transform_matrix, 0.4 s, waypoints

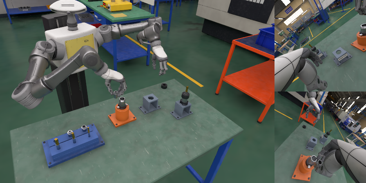R 629 -142 197, -1 0 -100, 54 84 -1, 17, tips 16 34 134, 25 67 135, 7 67 135, -11 62 131. L 623 211 181, 0 0 -100, -97 26 -1, 57, tips 13 -14 134, 26 -87 135, 7 -87 135, -11 -43 71. Base. Camera 1235 -667 774, -54 61 -58, 73 68 4
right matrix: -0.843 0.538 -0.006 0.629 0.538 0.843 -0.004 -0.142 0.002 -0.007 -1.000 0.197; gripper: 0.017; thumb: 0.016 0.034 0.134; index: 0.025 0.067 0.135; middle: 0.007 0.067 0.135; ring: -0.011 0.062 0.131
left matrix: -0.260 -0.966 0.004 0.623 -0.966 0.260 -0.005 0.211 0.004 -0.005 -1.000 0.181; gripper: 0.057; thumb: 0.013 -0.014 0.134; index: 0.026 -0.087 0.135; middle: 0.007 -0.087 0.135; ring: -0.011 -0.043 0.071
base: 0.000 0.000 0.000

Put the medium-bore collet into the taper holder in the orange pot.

right matrix: -0.842 0.539 0.000 0.639 0.539 0.842 0.002 -0.107 0.001 0.001 -1.000 0.188; gripper: 0.002; thumb: 0.015 0.045 0.131; index: 0.024 0.060 0.133; middle: 0.006 0.063 0.133
left matrix: -0.172 -0.985 -0.002 0.618 -0.985 0.172 -0.003 0.304 0.003 0.001 -1.000 0.167; gripper: 0.058
